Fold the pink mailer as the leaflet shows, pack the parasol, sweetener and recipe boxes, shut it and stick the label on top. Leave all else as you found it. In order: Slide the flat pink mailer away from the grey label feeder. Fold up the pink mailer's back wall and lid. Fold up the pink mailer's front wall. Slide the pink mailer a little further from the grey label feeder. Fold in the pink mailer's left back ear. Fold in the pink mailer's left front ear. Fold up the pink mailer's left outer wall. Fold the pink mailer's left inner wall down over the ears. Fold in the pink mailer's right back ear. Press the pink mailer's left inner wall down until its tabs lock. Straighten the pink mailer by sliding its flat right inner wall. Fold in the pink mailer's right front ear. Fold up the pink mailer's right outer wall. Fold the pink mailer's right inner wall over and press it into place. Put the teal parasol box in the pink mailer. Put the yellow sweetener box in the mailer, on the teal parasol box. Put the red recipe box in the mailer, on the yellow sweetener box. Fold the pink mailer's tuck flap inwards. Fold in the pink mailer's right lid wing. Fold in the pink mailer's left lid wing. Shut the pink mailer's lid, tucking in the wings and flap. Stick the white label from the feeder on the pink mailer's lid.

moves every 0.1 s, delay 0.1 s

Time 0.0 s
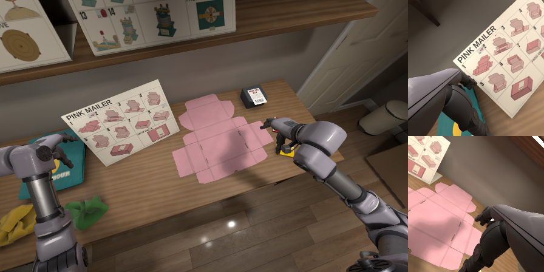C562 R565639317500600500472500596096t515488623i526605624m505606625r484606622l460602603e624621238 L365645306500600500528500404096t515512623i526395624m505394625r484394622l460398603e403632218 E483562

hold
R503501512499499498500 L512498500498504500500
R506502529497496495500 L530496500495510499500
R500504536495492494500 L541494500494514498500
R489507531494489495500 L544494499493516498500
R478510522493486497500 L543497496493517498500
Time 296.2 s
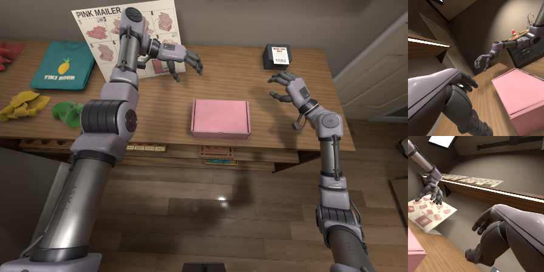C568 R569628352450555567471416546040t515519625i523574625m505574625r487575622l466575609e599634230 L482623362541590490409541493086t515504624i525403626m505402625r485403622l462404606e443580289 E500569

hold
hold
R499501500
hold
Lt511501500
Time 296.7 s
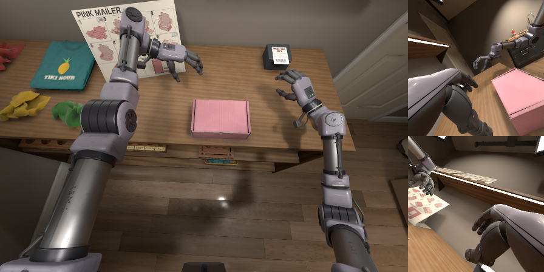C568 R575630356456553573473415546040t515519625i523574625m505574625r487575622l466575609e600633231 L482623362541590490409541493086t515504624i525403626m505402625r485403622l462404606e443580289 E500569

Lt516501500
Lt516501499
Lt516500498
Lt515500497
Lt515500497
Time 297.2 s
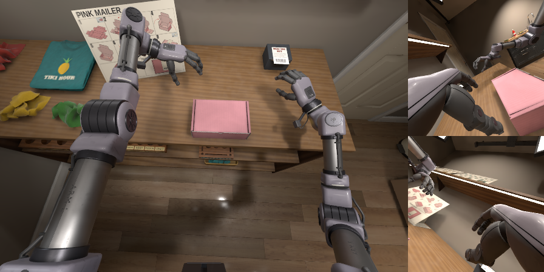C568 R575630356456553573473415546040t515519625i523574625m505574625r487575622l466575609e600633231 L482623362541590490409541493088t538505623i525403626m505402625r485403622l462404606e443580289 E500569

Lt515500496
Lt515500495
Lt515499495
Lt514498494
Lt514498493
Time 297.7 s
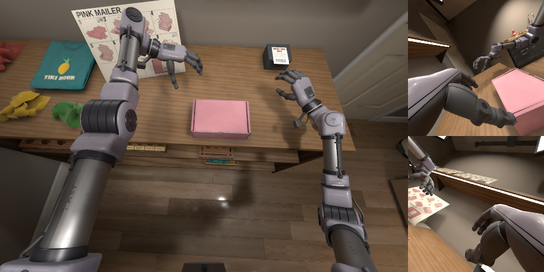C568 R575630356456553573473415546040t515519625i523574625m505574625r487575622l466575609e600633231 L482623362541590490409541493087t562505616i525403626m505402625r485403622l462404606e443580289 E500569

Lt514498493
Lt513498492
Lt513497492 B500499500
Lt512496491 B502493502
Lt512496490 B507481505
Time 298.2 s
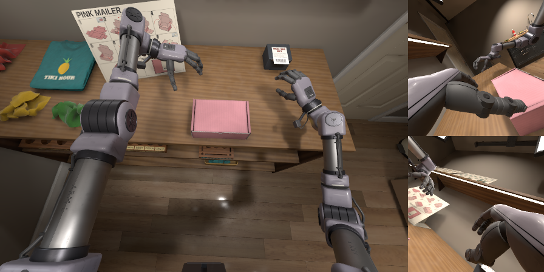C568 R575630356456553573473415546040t515519625i523574625m505574625r487575622l466575609e599633231 L482623362541591489409541493083t584501604i525403626m505402625r485403622l462404606e443580289 E500569

Lt511496490 B512467510
Lt511496489 B516456513
Lt510495489 B518448515
Lt509495489 B521442516
L501500500t509494488 B521440517
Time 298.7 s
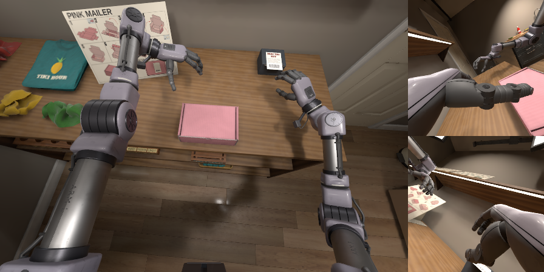C568 R575630356456553573473415546040t515519625i523574625m505574625r487575622l466575609e597633229 L482623362541591490409541493076t602494587i525403626m505402625r485403622l462404606e441580289 E500569

Lt508494488 B521443517
Lt507494487 B518449515
Lt507494487 B516457513
Lt506494487 B511469509
Lt505494487 B506483505
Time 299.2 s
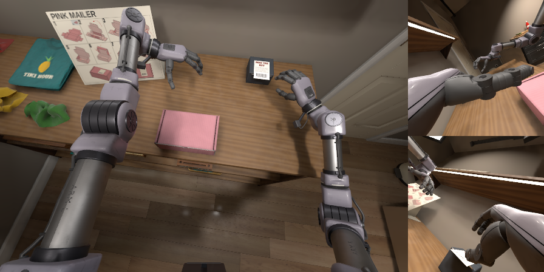C568 R575629356457553573473415546040t515519625i523574625m505574625r487575622l466575609e598633230 L482623362541590490409541493066t615484566i525403626m505402625r485403622l462404606e441581289 E500569

Lt504493486
R498501499 Lt504493486
Lt503495489
hold
hold
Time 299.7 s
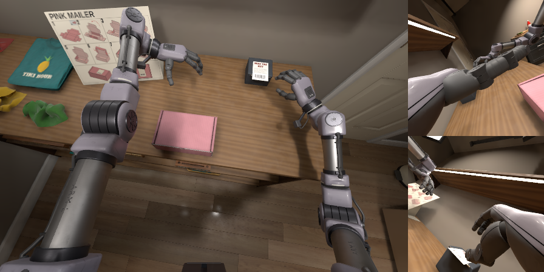C568 R575630356456553573473415546040t515519625i523574625m505574625r487575622l466575609e600633231 L482623362541591489409541493057t622474546i525403626m505402625r485403622l462404606e443581289 E500569

hold
hold
R497515509t500504500i500497500m500497500r500497500l501496500
R493530517t500506500i500495500m500496500r500495500l501494500
R488536523m500496500r500495500l501494500
R488532525t500505500i500496500m500496500r500495500l501495500
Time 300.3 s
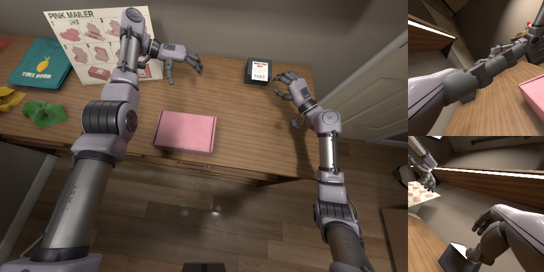C568 R574636360456553573473415546034t515522625i523572625m505572625r487572622l467572609e596634234 L482623362541590489409541493056t622474545i525403626m505402625r485403622l462404606e443581289 E500569

R487524530t500504500i500496500m500496500r500495500
R485515533t500501500i500499500m500499500
R488506527t500507499i500497500m500499500
R494502518t500501500i500499500
R497501512t500502499
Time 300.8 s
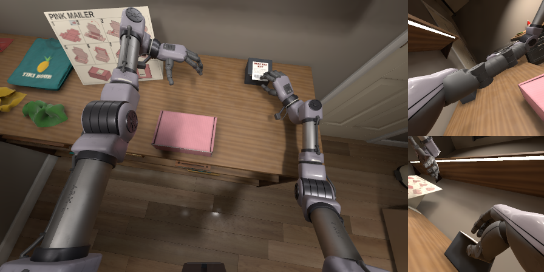C568 R567646374456553573473415545024t515528624i522567625m505568625r488566622l468567609e584632251 L482622362541591490409541493056t622474545i525403626m505402625r485403622l462404606e443581289 E500569

R498500511t500498500i500499500m500498500
R498500508
hold
hold
hold
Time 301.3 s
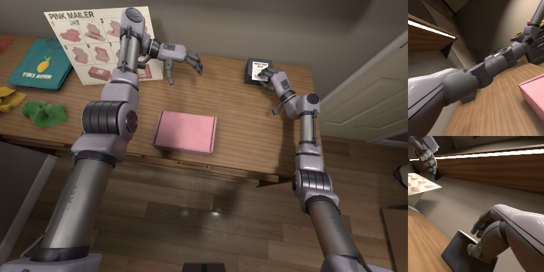C568 R566647379456553573473415546022t515529624i522565625m505566625r488565622l468567609e582628256 L482623362541591490409541493056t622474545i525403626m505402625r485403622l462404606e443581289 E500569

hold
hold
hold
R499499499
hold
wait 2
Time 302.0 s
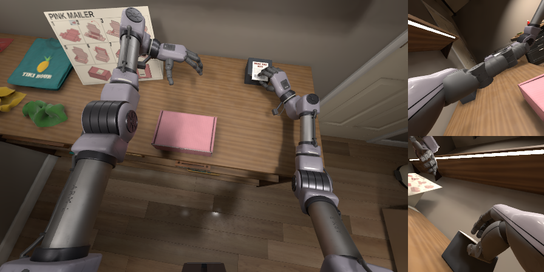C568 R566646379456553573473415546022t515529624i522565625m505565625r488565622l468567609e582629256 L482623362541590489409541493056t622474545i525403626m505402625r485403622l462404606e443581289 E500569

Rt500501500i500499500m500499500r500498500l500499500
Rt500504500i500496500m500496500r500495500l501496500
Ri500495500
Rt500504500i500495500m500496500r500495500l501496500
Rt500503500i500495500m500496500r500495500l501496500
Rt500503500i500495500m500496500r500495500l501496500
Rt500503500i500495500m500496500r500495500l501496500
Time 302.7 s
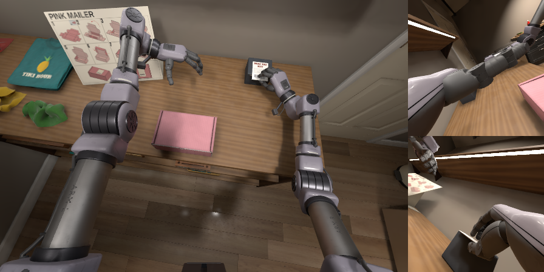C568 R566646379456553573473415546011t515533624i521559625m505560625r488559622l469561609e582629256 L482623362541590489409541493056t622474545i525403626m505402625r485403622l462404606e443581289 E500569

Rt500504500i500495500m500496500r500495500l501496500
Ri500495500m500496500r500495500l501496500
Rt500500501i500499499m500495500l501496500
Rt500499500i500500499m500495500l501496500
Rt500506499i500496499m500501500r500497500l501494500
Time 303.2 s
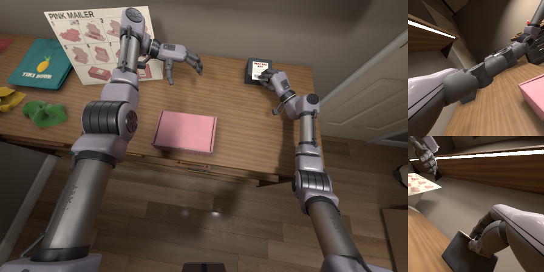C568 R566646379456553573473415546003t515536625i521554626m505554625r489552622l470555609e582629256 L482623362541590489409541493056t622474545i525403626m505402625r485403622l462404606e443581289 E500569

Rt501511496i499494499m500501499
Rt501514495i499492497m500499498r500498499
Rt501511496r500496498
Rt501509497i499492497
hold
